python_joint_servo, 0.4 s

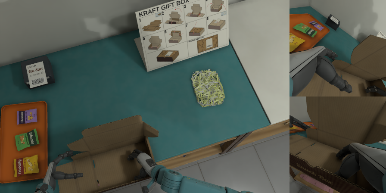R joints 19 31 -54 111 3 -49 76, 412 -39 20, 5 51 -86, 100 -1 5, 67, tips 15 6 124, 21 88 126, 4 87 125. L joints 6 20 -1 94 70 -52 37, 489 179 74, 10 -94 -31, -91 -22 36, 96, tips 15 12 123, 21 -106 124, 4 -106 125. Torso joints 330. Base. Camera 185 -13 1338, 36 -12 -93, -30 -95 0
right.servo_j([0.326, 0.537, -0.943, 1.936, 0.057, -0.851, 1.320])
right.gripper.move(0.067)
right.move_thumb(0.015, 0.006, 0.124)
right.move_index(0.021, 0.088, 0.126)
right.move_middle(0.004, 0.087, 0.125)
left.servo_j([0.113, 0.352, -0.012, 1.644, 1.220, -0.906, 0.654])
left.gripper.move(0.096)
left.move_thumb(0.015, 0.012, 0.123)
left.move_index(0.021, -0.106, 0.124)
left.move_middle(0.004, -0.106, 0.125)
torso.move(0.330)
base.move(0.000, 0.000, 0.000)

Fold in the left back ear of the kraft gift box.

right.servo_j([0.340, 0.532, -0.953, 1.899, 0.096, -0.850, 1.311])
right.gripper.move(0.077)
right.move_thumb(0.015, 0.004, 0.124)
right.move_middle(0.000, 0.102, 0.126)
left.servo_j([-0.038, 0.297, -0.027, 1.869, 1.020, -0.915, 0.830])
left.move_thumb(0.016, 0.012, 0.123)
left.move_middle(0.003, -0.106, 0.126)
torso.move(0.329)
